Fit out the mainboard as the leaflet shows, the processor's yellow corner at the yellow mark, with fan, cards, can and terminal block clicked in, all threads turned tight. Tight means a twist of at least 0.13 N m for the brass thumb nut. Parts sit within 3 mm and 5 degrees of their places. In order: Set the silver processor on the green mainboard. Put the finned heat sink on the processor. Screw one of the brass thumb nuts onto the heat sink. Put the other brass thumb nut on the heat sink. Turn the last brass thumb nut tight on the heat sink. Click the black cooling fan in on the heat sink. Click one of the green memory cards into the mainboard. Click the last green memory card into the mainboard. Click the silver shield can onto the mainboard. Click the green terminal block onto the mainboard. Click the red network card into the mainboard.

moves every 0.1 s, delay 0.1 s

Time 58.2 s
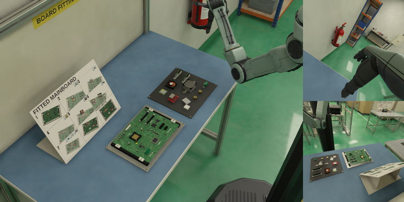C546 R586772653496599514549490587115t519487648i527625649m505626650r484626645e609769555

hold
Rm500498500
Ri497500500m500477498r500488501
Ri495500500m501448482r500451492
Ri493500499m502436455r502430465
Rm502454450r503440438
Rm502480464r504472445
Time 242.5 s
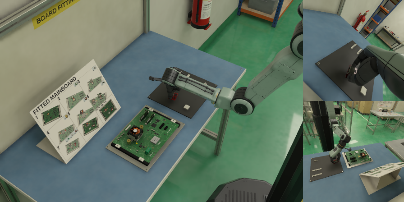C546 R532831582496600503531499595014t519533648i520579650m508552582r487549573e607779512

R499495489504483504500t501515497i502485496m500501497r500501498
R499495489504483504500t502516496i502484495r500501498
R499495488505483504500t502517495m500501498r500501498
R498496488505483504500t502518495i503483495m500501498r500501498
R498497488505482503500
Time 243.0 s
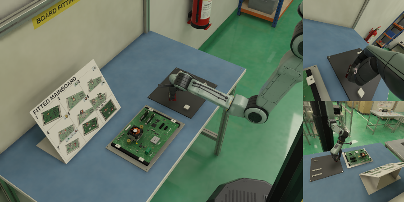C546 R530828576488599509499491600014t519533648i520578650m508553578r487551570e622784505

R499497489505482503500
R499498489505483503500i502482495m500500499r500501499
R499498489505483503500
R499498489506483503500
R499498489506483502500
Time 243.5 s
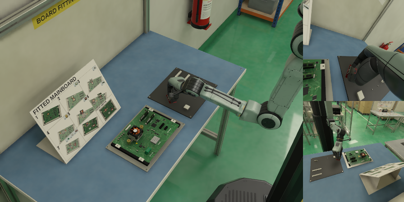C546 R529827570480597513467481592014t519533648i520578650m508554576r487552568e634785500

R499499489505483501500
R499499490505483501500
R498498490505482501500
R498499489505482500500
R498498489505483500500
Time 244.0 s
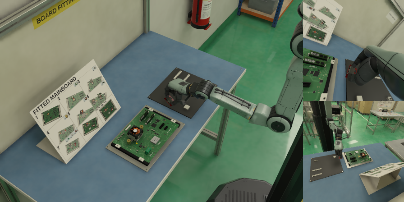C546 R528826564474595516439471574014t519533648i520578650m508554576r487552568e642785496

R499499490504483499500
R498499490504482498500
R498499490504482498500
R498499489504483497500
R498499490503483497500
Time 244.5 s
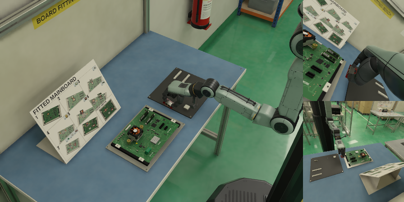C546 R527825558472595515417469547014t519533648i520578650m508554576r487552568e644785495

R497499490503482496500
R497500490503482496500
R497500490502482496500
R498500490502483495500
R498499490502483494500
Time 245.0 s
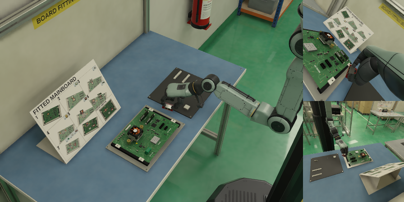C546 R526825552475596512405473515014t519533648i520578650m508554576r487552568e640785497

R497499489501482494500
R497500489500482494500
R497500490500483494500
R497500490500483494500
R497500490500483494500
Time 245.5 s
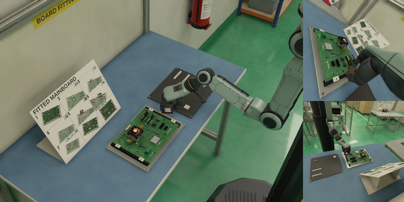C546 R525825546482598508403484482014t519533648i520578650m508554576r487552568e632785503

R497501490500483494500
R496501489499482494500
R496501488499482494500
R497501489499483494500
R497501488499483495500
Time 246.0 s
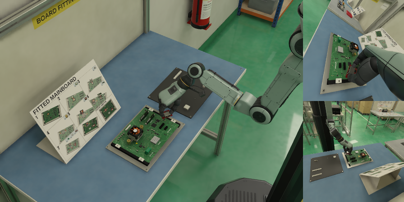C546 R523826540491600504413494451014t519533648i520578650m508554576r487552568e621783510

R496502488499483495500
R496503487499482495500
R496504487499482496500
R497505487499483497500
R498507490499486498500
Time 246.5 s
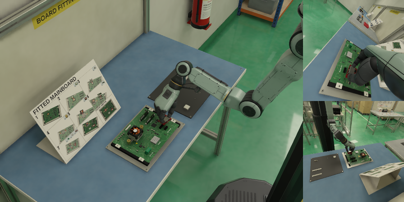C546 R522828533499600501434500425014t519533648i520578650m508554576r487552568e611780515

R499509494499491499500
R499507498499495500500
R500503500
R500500501500500500500
R500500500
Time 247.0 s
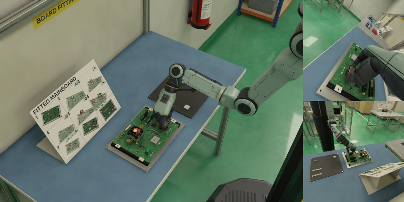C546 R521831530500600500445500417014t519533648i520578650m508554576r487552568e608779516

hold
R500501500500501499500
R500503501499504499500
R499505501499504499500
R500505500
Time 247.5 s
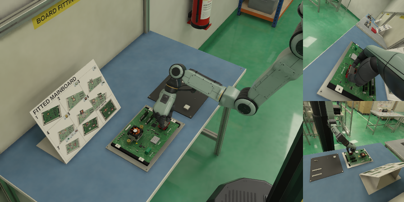C546 R521832530501600499441500419014t519533648i520578650m508554576r487552568e608779516

R500504499
R500505500
R500506500
R501506500
R501509500
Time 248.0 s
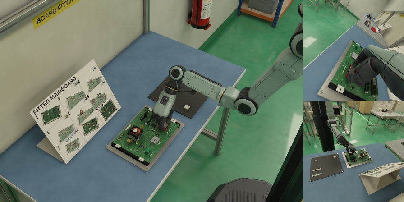C546 R521834530501600499441500419014t520533648i520578650m508554576r487552568e608779516

R501511501
R501512501
hold
R500510500
R500506500
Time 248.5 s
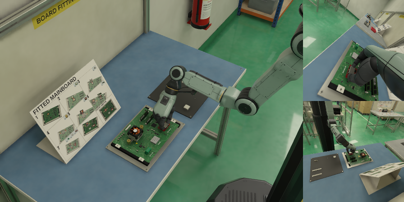C546 R521834530501600499441499419014t520533648i520578650m508554576r487552568e608779516

R500502500
R500499500
R500497500
hold
hold
Rt501514497i502486496
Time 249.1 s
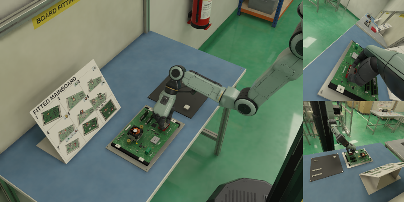C546 R521834530501600499441500419015t519533648i520578650m508554576r487552568e608779516

Rt501505499i501495499
Rt500499500i500501500
hold
Ri500501500
Rt500499500
Rt500497500i499502500
Rt500493500i499507500m500499504r500499503
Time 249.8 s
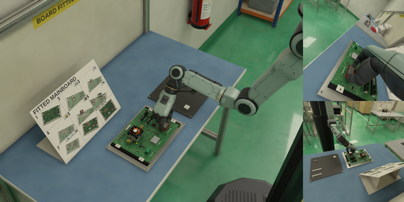C546 R521833530501600499441500419018t519530648i520581650m508554576r487552568e608779516

Rt500495500m500500507r500499506
Rm500500507r500499506
Ri500501500m500500507r500499506
Rm500500503r500498505
R500498500m500500503r500498505
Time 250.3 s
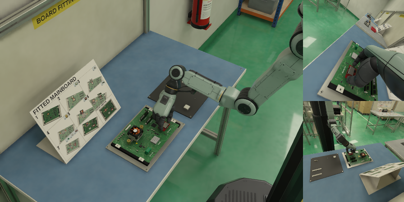C546 R521833530501600499441500419026t519525648i519588650m508553586r487549577e608779516

R500488500500501500500m500500503
R501476499501502502500
R505469498502504506500
R511467497503507511500m500500502
R518467495504509514500
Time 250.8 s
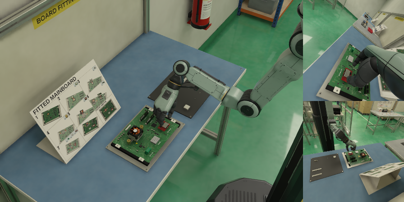C546 R523821530492600502436497423026t519525648i519588650m508553589r487548579e615782512

R524470493503510514500
R533474491501511509500
R540478490499512504500
R539485490498511503500
R534493491498509503500
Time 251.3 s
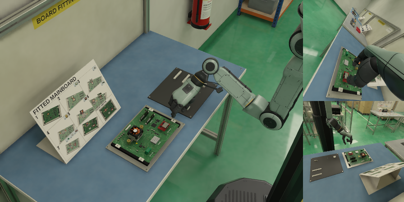C546 R540807526477597507423486438026t519525648i519588650m508553590r487548579e639785498

R528499493499506502500
R521502495500504501500
R514504497500503500500
R509506498499502500500
hold
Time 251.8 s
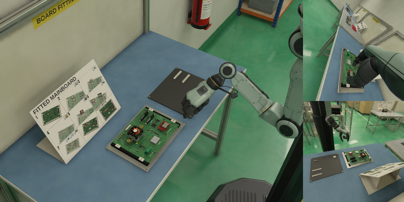C546 R551808523475597507418483445026t519525648i519588650m508553590r487548579e650784489

hold
R500500500
hold
hold
hold
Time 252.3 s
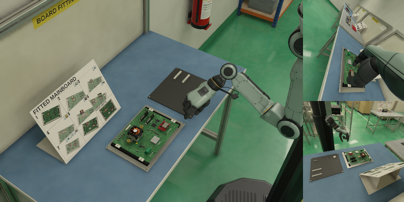C546 R551808523475597507418483445026t519525648i519588650m508553590r487548579e650784489

hold
hold
hold
hold
hold
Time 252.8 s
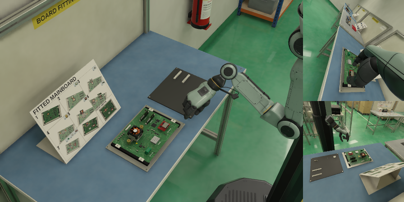C546 R551808523475597508418483445026t519525648i519588650m508553590r487548579e650784489

done
